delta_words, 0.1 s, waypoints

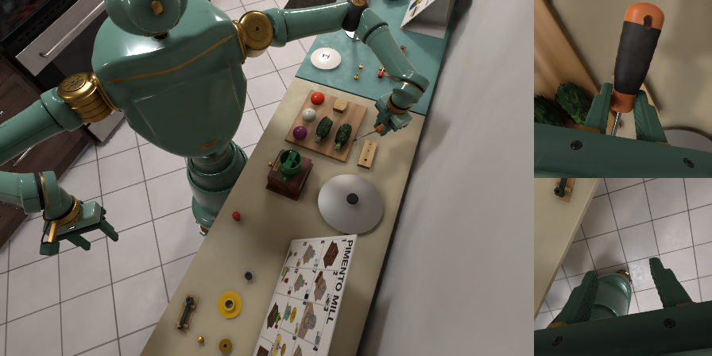R -456 703 176, 7 97 -22, -95 0 -31, 60. L 345 839 583, -9 99 5, 44 9 -89, 26. Base. Camera 940, -5 90 43, 100 5 0

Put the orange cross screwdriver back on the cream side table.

R right 0 L right 63 down 41 away 35 tipaway 3 ccw 28 tipright 7 close 26 B500500499
